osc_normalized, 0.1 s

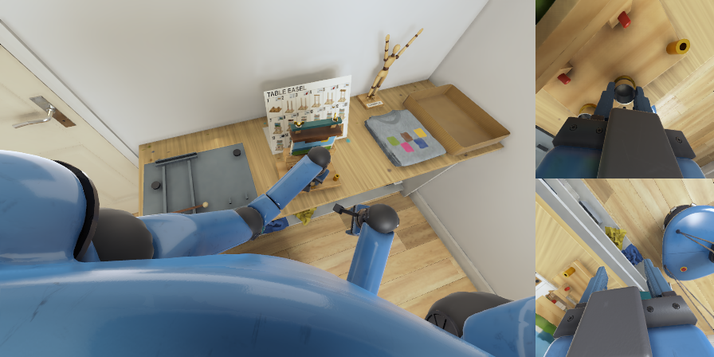R 360 -244 854, 25 -2 -97, -97 2 -25, 66. L 538 -94 806, 19 -9 -98, -44 -90 0, 35. Base. Camera 94 14 1558, 47 10 -88, 21 -98 0

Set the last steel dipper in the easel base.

[0.000, 0.000, 0.000, 0.000, 0.000, 0.000, -0.41, -0.005, 0.000, -0.010, 0.010, 0.016, -0.007, 0.46, 0.000, 0.000, 0.000]
